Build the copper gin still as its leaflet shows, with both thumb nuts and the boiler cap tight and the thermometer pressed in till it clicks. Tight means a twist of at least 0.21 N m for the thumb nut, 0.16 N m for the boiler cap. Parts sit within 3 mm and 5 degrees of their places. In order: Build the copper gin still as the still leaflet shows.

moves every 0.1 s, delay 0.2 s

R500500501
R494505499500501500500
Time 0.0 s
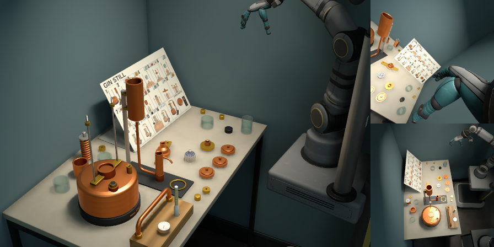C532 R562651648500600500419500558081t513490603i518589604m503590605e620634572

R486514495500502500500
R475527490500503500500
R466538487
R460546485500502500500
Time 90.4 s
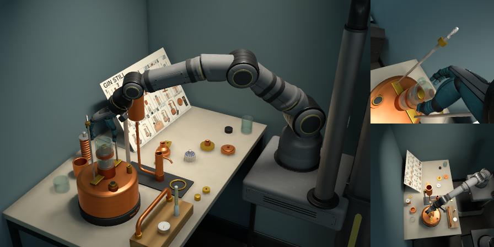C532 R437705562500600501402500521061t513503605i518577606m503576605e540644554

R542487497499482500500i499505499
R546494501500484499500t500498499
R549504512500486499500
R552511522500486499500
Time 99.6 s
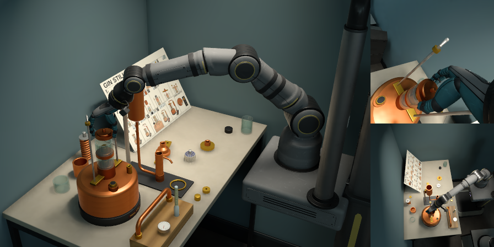C532 R438702561501600499402501521052t513507604i518572605m503572605e542642558

hold
hold
hold
hold
hold
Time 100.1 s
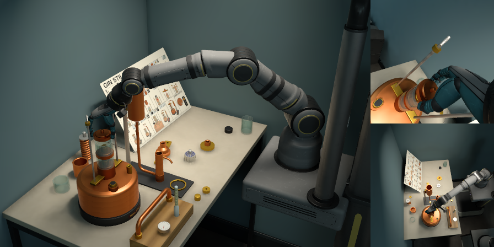C532 R437703561500600499403500524052t513507604i518572605m503572605e540643557

R501499502
R502499502t499511499i499493500m501496500
hold
hold
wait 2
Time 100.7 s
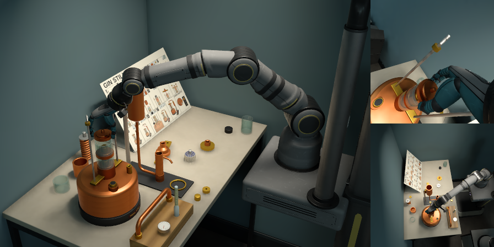C532 R437703562500600499403501524052t512507604i517572605m504572605e540643558

hold
Rt501511500
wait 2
R499500501
R499502500
R499506500
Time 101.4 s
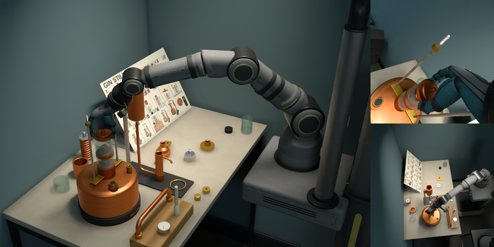C532 R437703562500600499403501524052t512507605i517572605m504572605e540643558

R500508501
R500509501
R500508501t502511499
R501506501
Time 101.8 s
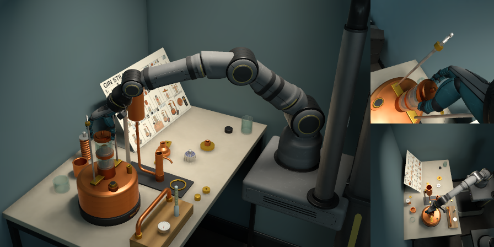C532 R437705561500600499403501524052t512507605i517572605m504572605e540644557

R501504501
R501502501
hold
hold
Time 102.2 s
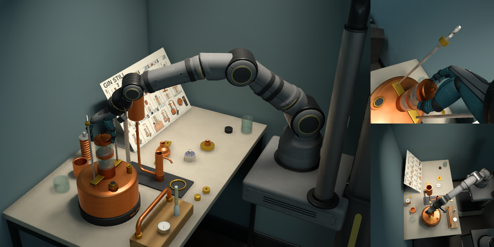C532 R437708562500600499403501524052t514507605i517572605m504572605e539644557

hold
R500500501t500505500i500496500m500498500
Rt500499500i500499500m500499500
Ri500501500m500501500
R501498501t500499500i500502500m500502500
R501487501500501500500t500499500i500503500m500503500
R501474501t500498500i500503500m500503500
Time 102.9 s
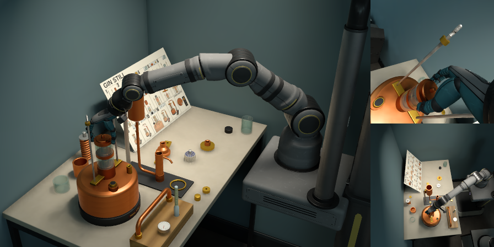C532 R436708562500600499403500524055t514505604i518573605m504573605e539644557

R502464500500503500500t500492500i500508500m500508500
R505463499500504500500
R514471497500506500500t499494500m500505500
R524480494500508500500
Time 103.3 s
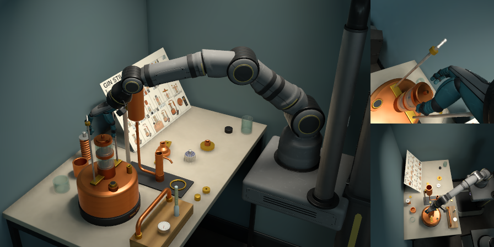C532 R437700561500600500404500526065t514501605i518579606m504579605e540643557

R540492489500511500500
R552502486500513500500
R559513486500515500500
R560523489500517499500
